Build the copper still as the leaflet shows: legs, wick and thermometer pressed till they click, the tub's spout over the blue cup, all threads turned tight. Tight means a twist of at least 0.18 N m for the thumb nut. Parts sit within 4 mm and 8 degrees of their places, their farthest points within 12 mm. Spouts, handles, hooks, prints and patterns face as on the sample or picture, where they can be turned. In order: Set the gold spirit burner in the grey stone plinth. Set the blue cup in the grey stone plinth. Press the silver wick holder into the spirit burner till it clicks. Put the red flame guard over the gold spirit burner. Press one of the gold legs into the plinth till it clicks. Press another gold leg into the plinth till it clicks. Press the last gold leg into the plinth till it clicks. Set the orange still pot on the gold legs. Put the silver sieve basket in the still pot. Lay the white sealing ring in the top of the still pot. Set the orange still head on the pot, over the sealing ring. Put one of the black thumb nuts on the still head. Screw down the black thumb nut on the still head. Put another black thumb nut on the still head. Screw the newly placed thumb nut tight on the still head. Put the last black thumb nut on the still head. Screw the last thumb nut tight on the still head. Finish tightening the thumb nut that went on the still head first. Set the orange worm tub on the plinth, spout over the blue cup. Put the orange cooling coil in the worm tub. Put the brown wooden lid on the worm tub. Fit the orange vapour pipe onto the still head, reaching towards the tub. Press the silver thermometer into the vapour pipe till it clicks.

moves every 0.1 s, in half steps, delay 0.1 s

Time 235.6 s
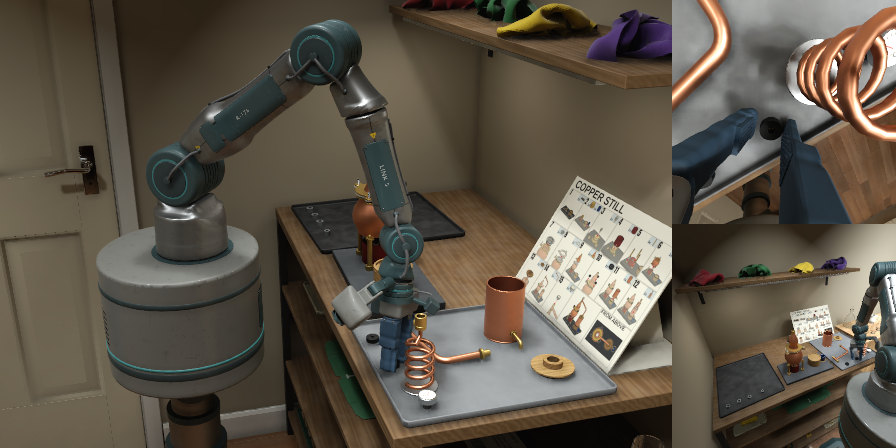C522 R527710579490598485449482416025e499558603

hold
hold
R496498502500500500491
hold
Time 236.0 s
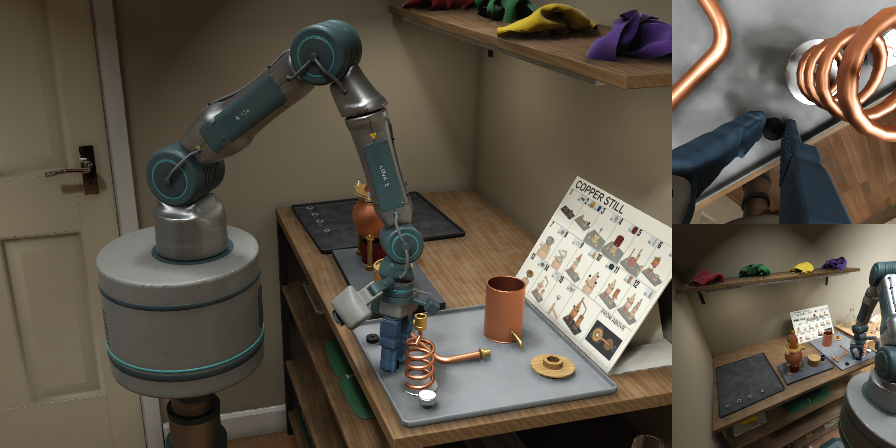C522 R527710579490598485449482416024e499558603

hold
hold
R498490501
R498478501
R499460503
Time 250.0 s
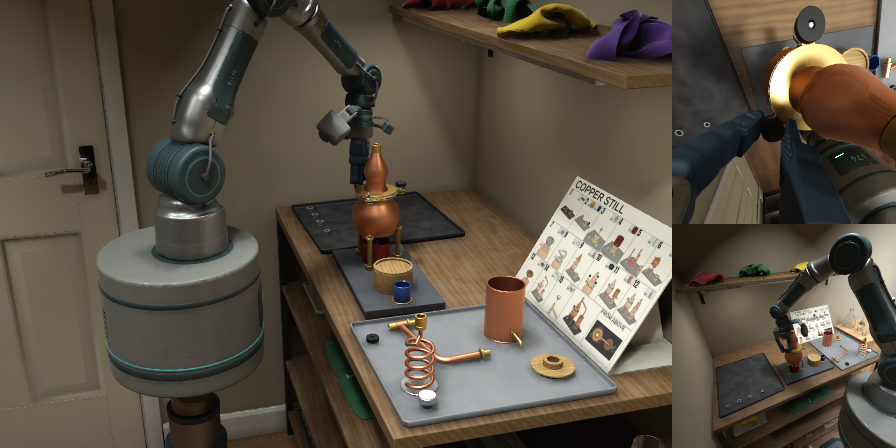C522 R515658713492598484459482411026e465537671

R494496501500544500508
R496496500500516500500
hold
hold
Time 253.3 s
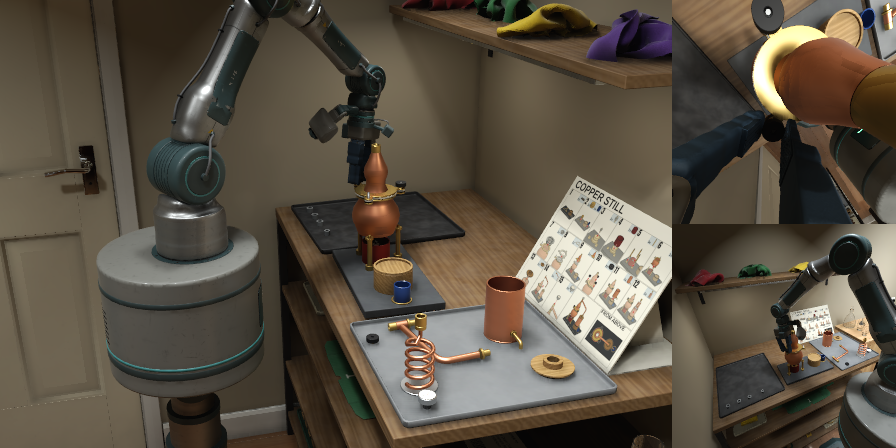C522 R514658713489598486442482421034e466537670

hold
R498498495
R497498493500496500500
R500498491500472500500
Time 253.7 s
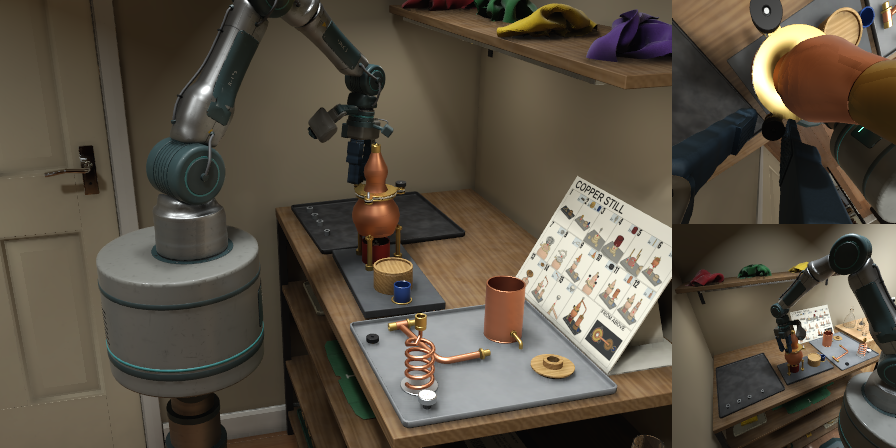C522 R514658713489598486442482420034e466537670

R505496491500444500500
R510496493500416500500
R513498494501398497500
R516498497501388497500
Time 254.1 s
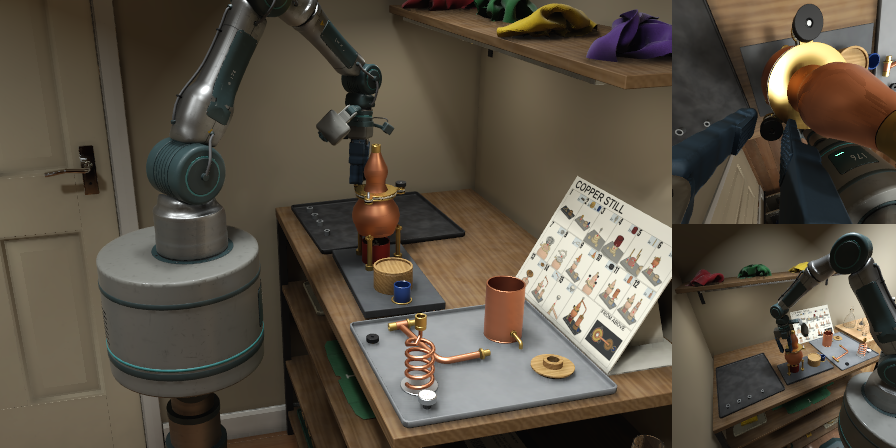C522 R516658712497598482493482402034e464536670

R515496500499390498500
R512496503499404498500
R508498503499424498483
R501498502499456498500
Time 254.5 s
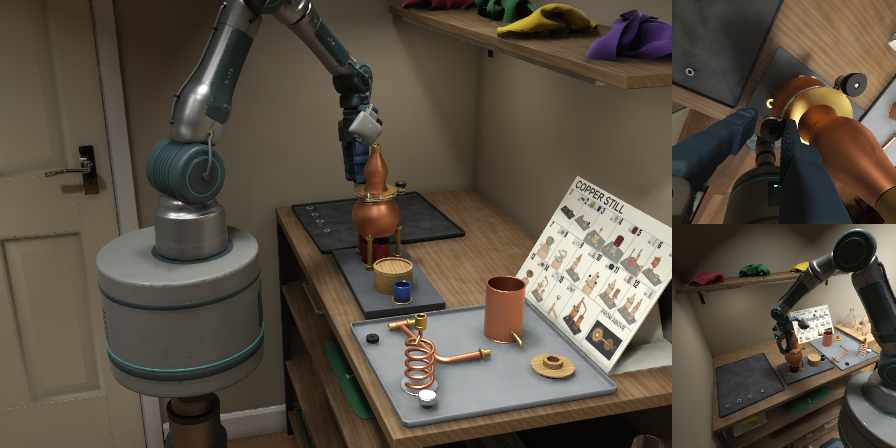C522 R519658713509598485557482420034e461534670

R497496503
hold
R497496499502506499500
R495496498503530501500
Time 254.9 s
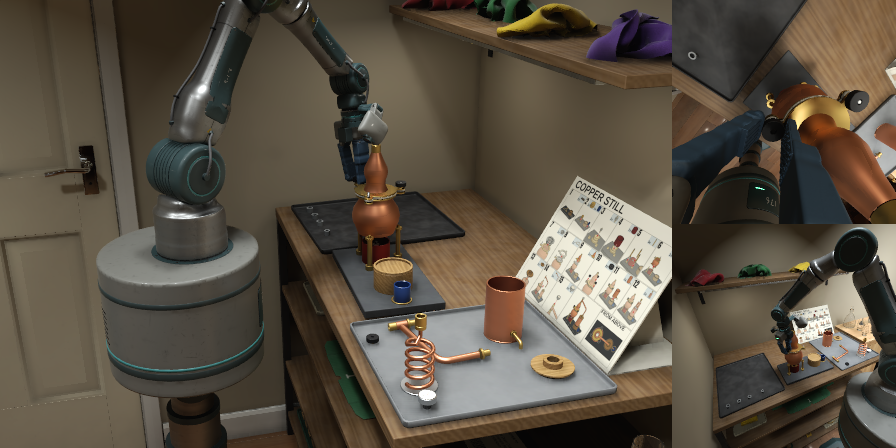C522 R519658714511598485562481424026e460534670

R491496495503558501500
R489498494501586502500
R485496496501604502500
R484496498501614502500
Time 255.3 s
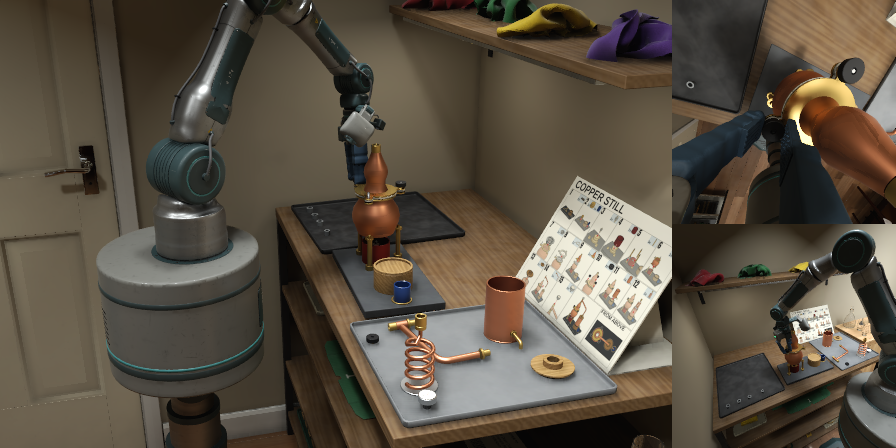C522 R517658713503598482523482404026e462535670

R485496500501612502500
R486496502501598502500
R490496502500578500510
R494496501500544500508
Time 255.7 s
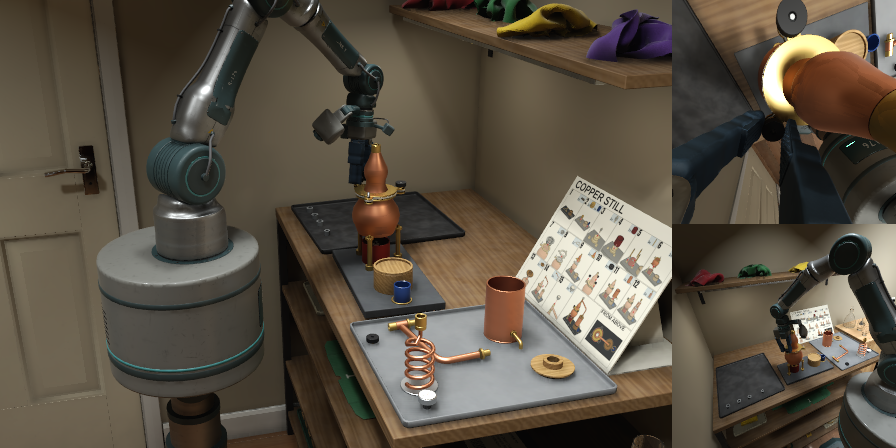C522 R514658713490598485448482417026e465537671

R496496500500516500500
hold
hold
R498498496
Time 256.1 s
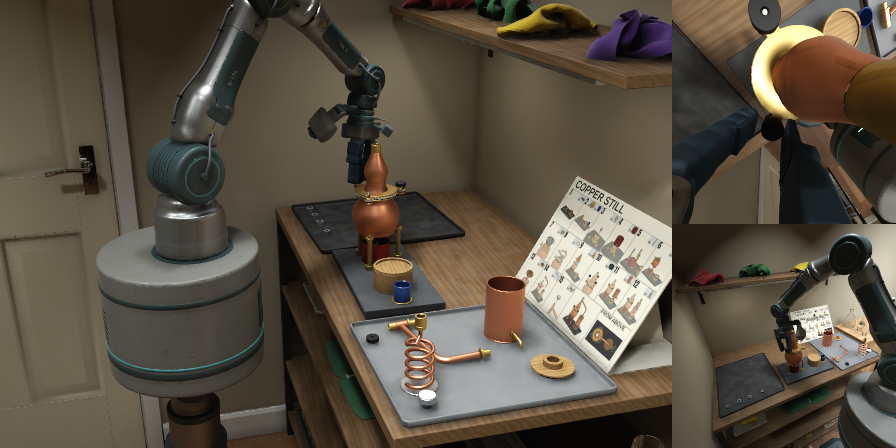C522 R514658713489598486442482421034e465537670

R498498495501494502500
R499498492500472500500
R505498491500444500500
R510498493502416499500
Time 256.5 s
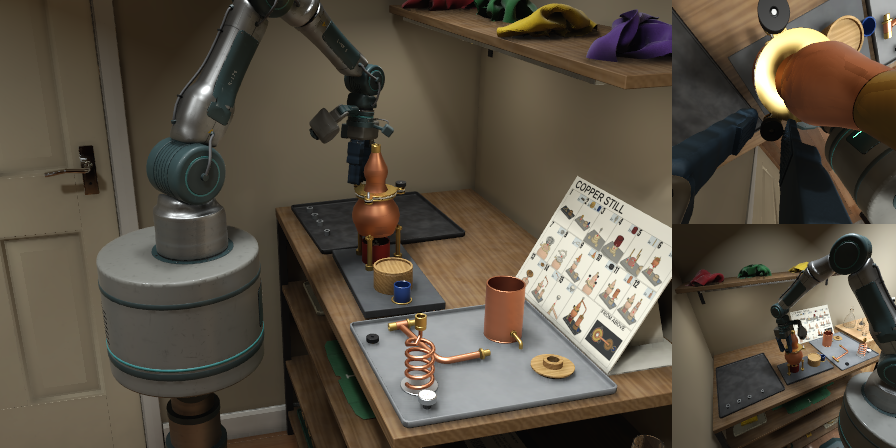C522 R514658713491598484459482411034e465536670

R515498493502398499500
R514496496499388498500
R513496501499390498500
R512496503499404498500
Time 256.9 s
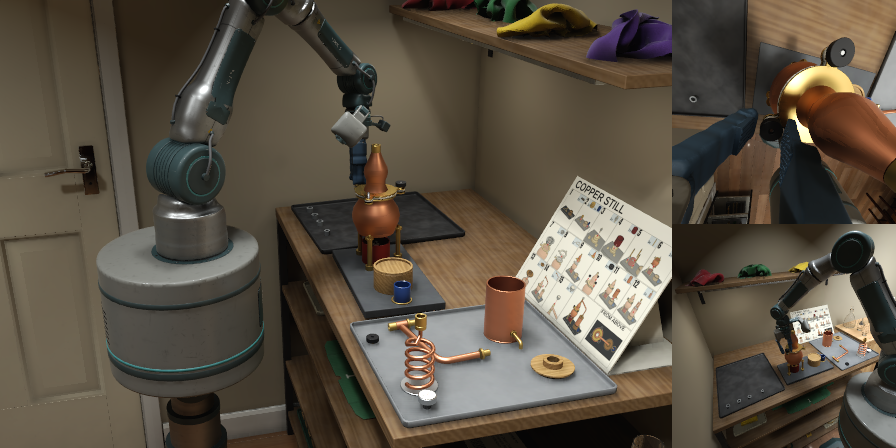C522 R517658713504598483532482407034e462535670

R510498502499424498500
R504498500501456497500
hold
hold
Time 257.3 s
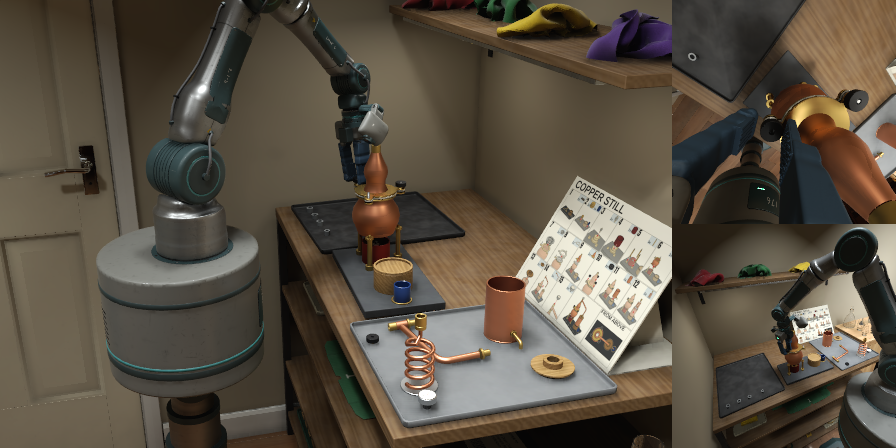C522 R519658713511598486562482424034e461534669

hold
R496496500500500500483
R494496501
R494498501
R496498500500506500500
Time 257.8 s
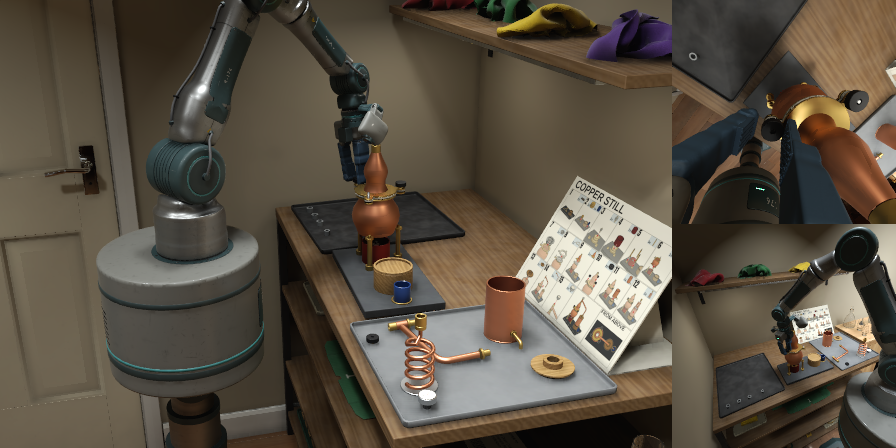C522 R519658714511598485562482424026e460534669

R493498499500528500500
R489498496501556502500
R487498495501586502500
R485498496501604502500
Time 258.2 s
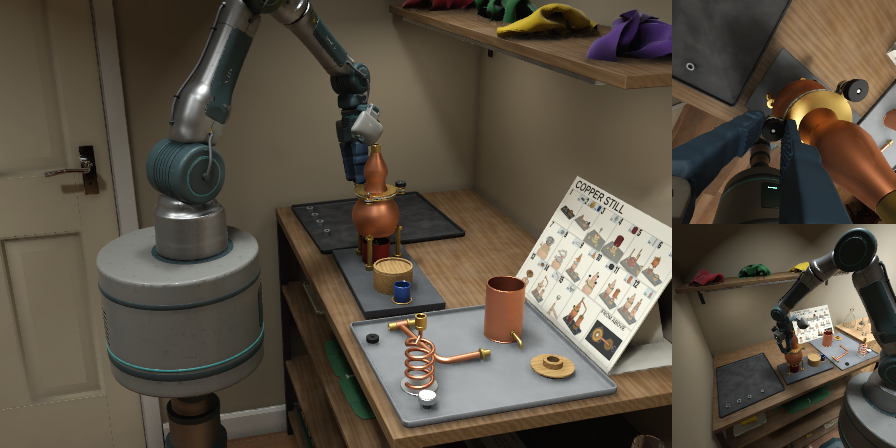C522 R518658713507598483540482410026e462535670

R484498498501612502500
R485498500501612502500
R486498502501598502500
R488498503501576502510
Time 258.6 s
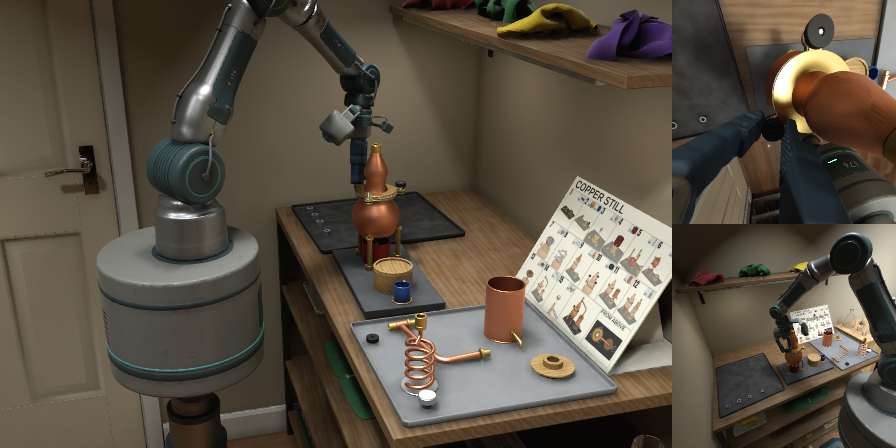C522 R515658713493598483465482408025e465537671

R492498501500544500508
hold
hold
hold
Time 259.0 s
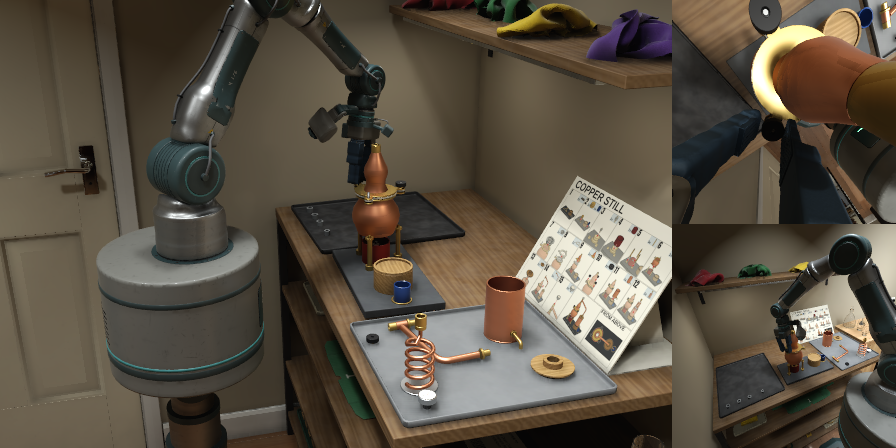C522 R514658713489598485442482421035e466537671

R498496496
R498496495502496499500
R500498491502472499500
R505498491500444500500
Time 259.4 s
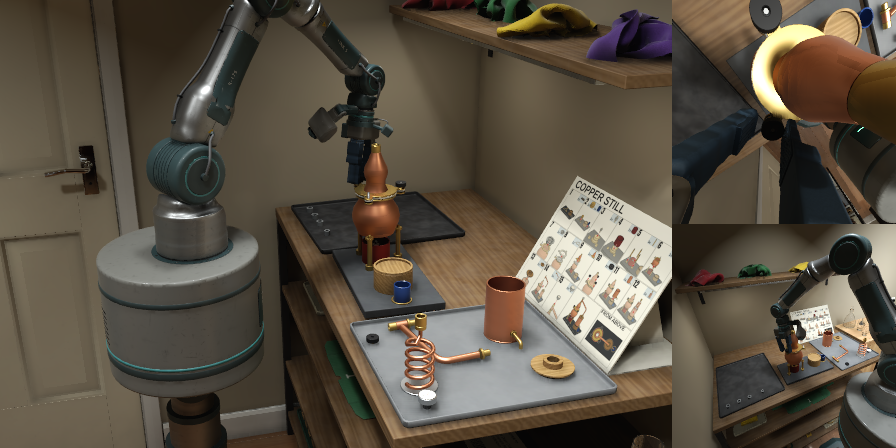C522 R514658713489598486444482419034e465536670

R510498493500416500500
R514496496500398500500
R514496496499388498500
R513496501501390497500
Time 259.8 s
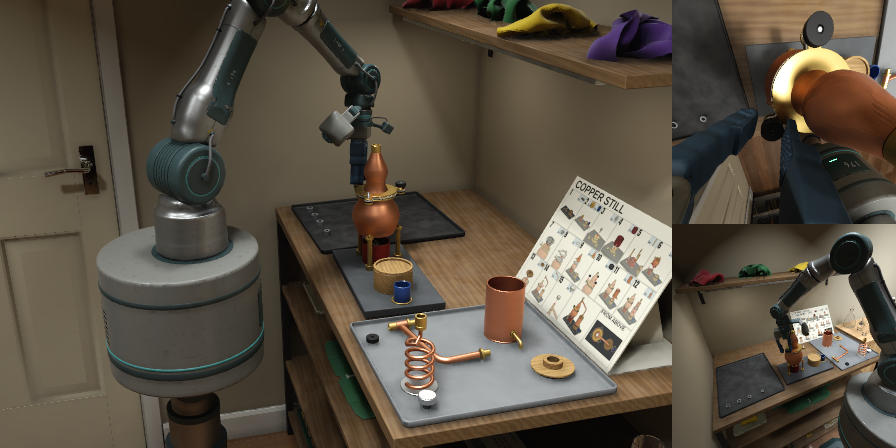C522 R516658712499598482503482402034e463535670

R510498502501404497500
R508498503499426498483
R503496503499456498500
R499496503
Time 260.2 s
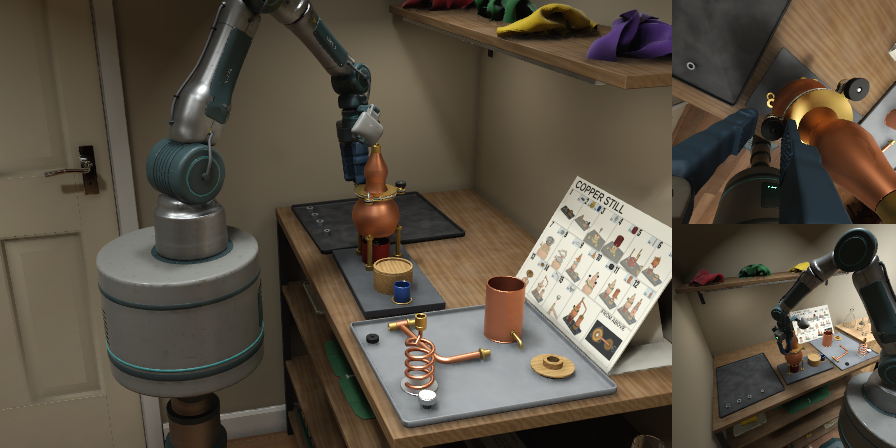C522 R519658713510598485560482422034e461534669

R496498500
R496498500500506500500
R494498496500530500500
R491498495501558502491
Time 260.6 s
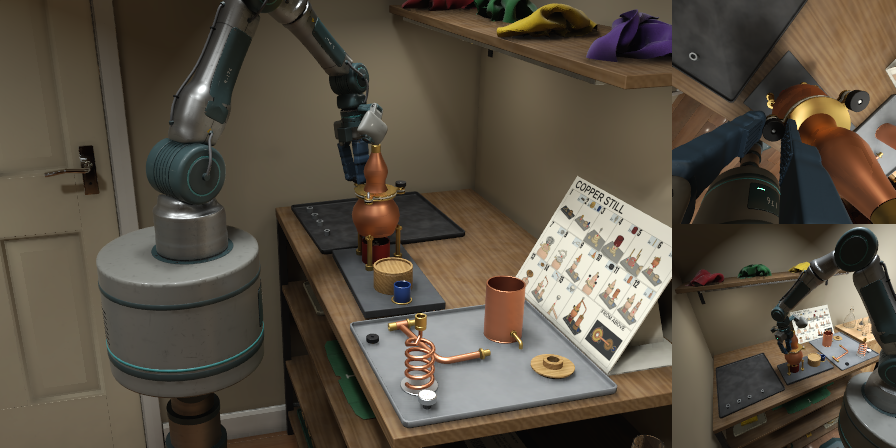C522 R518658714511598485562482423024e460534670

R489498494503586501500
R485498496501602502500
R483498497501612502500
R484498498501612502500
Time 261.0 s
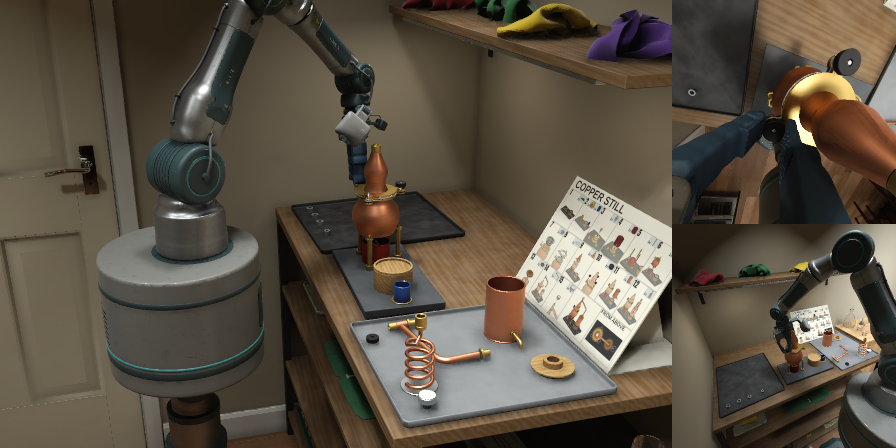C522 R516658713500598482503482402024e464536671

R487498501501596502500
R489498500501574502510
R494498501500544500500
hold
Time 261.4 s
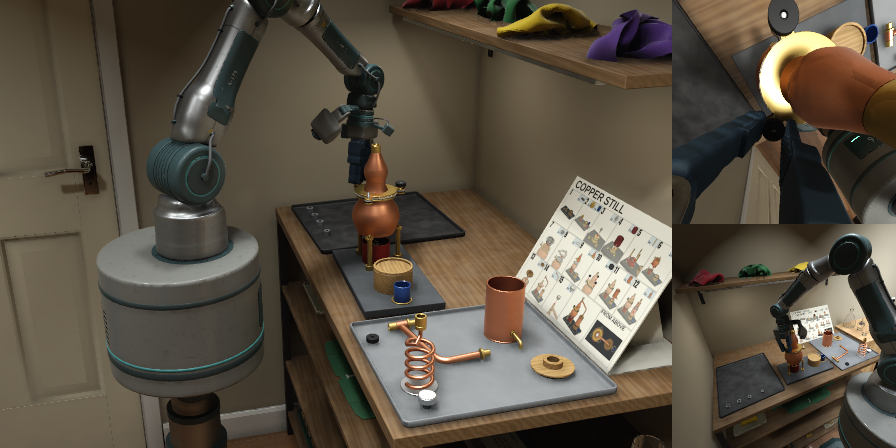C522 R514658713489598486444482419024e466537670

hold
hold
R496496495
R495496494500494500500
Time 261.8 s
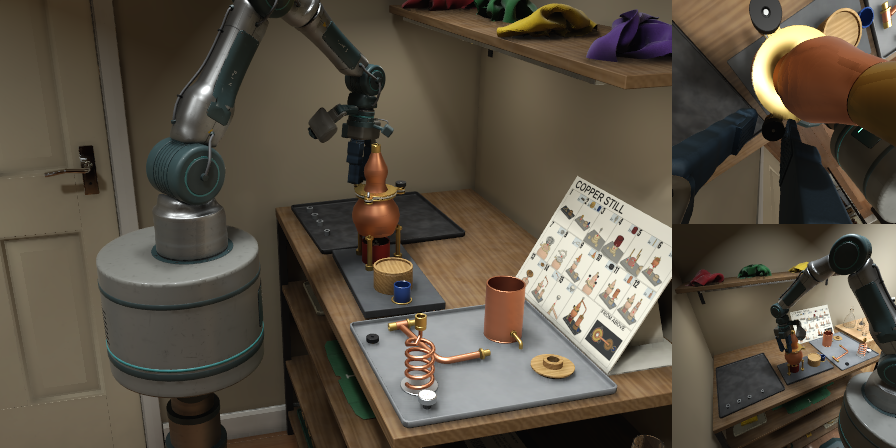C522 R514658713489598486442482421034e466537670

R499498492500472500500
R506498493500444500500
R510498493500416500500
R513496494502398499500
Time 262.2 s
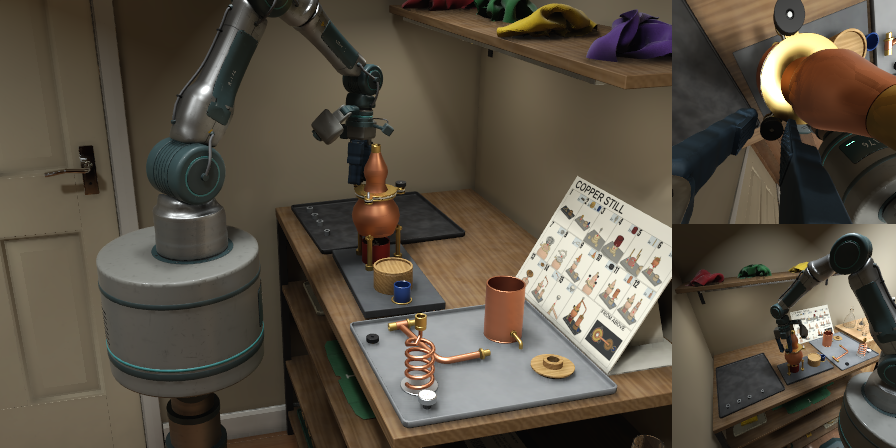C522 R515658713494598483474482405034e464536671

R514496496501390497500
R515496500499390498500
R512498503499404498500
R508498503499424498483
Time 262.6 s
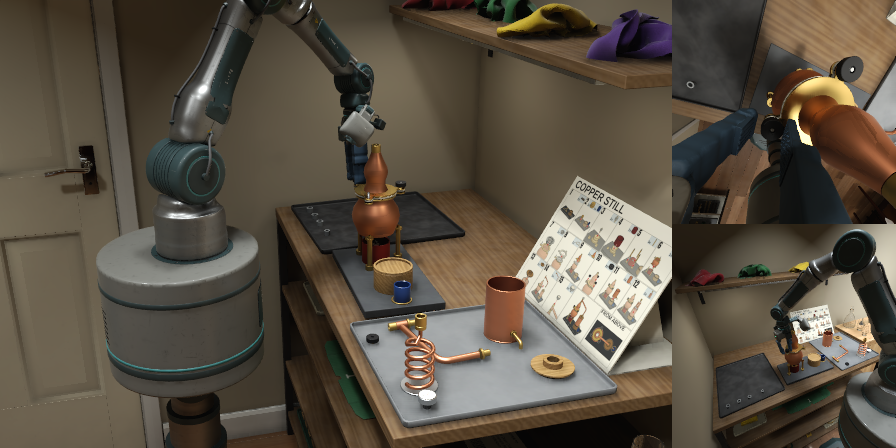C522 R518658713506598483540482410034e462535670

R501498502499456498500
R497496503
hold
R496498500502506499500
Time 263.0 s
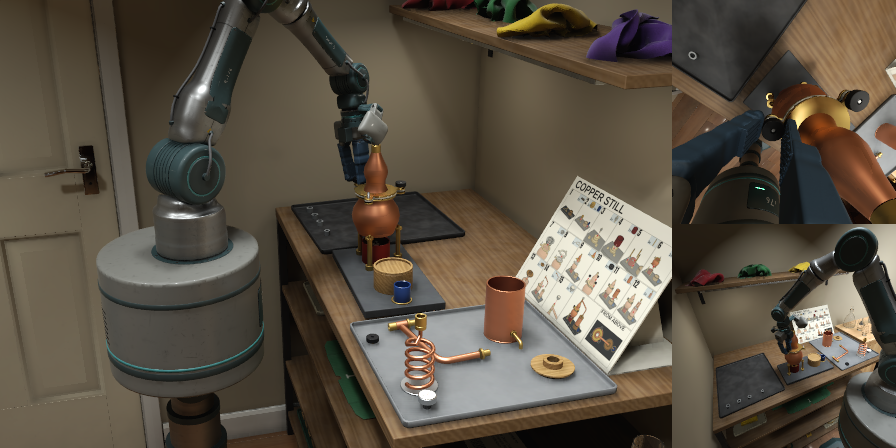C522 R519658714511598485562481424026e460534670

R495498498503530501500
R491498495503558501500
R488498497501586502500
R485498496501604502500
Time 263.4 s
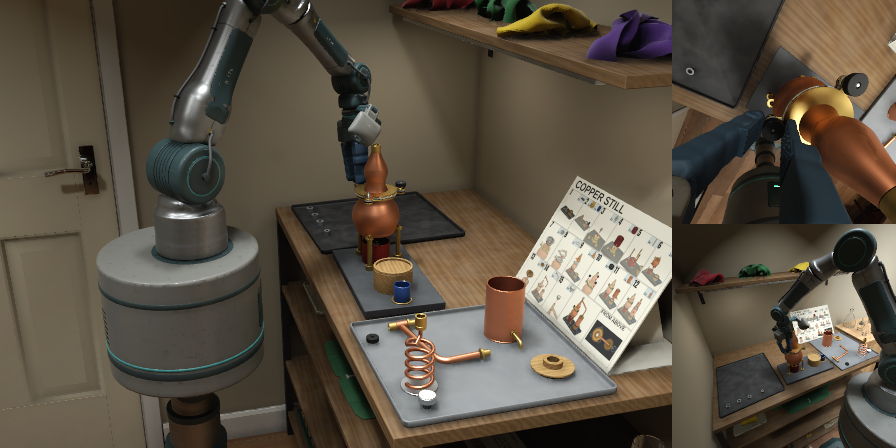C522 R518658713507598483540482410026e461535670

R484498498501614502500
R485496500501614502500
R487496501501600502500
R490496502500578500510
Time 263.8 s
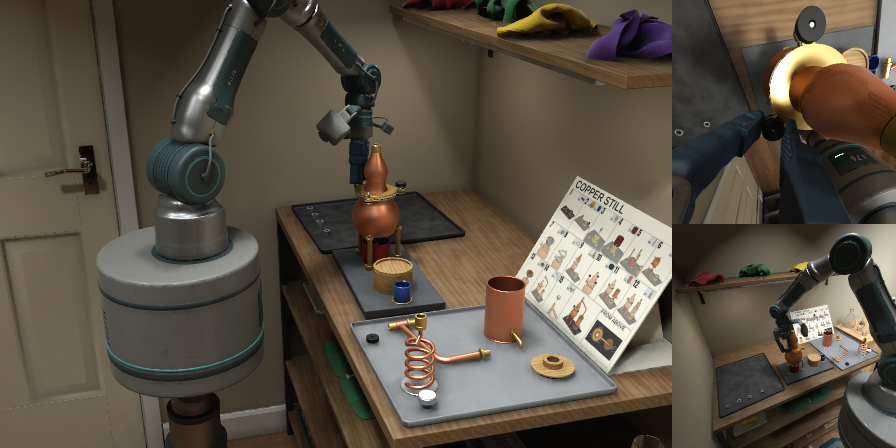C522 R515658713492598484459482411026e465537671

R494496501500544500508
R496496500500518500500
R497498499
hold
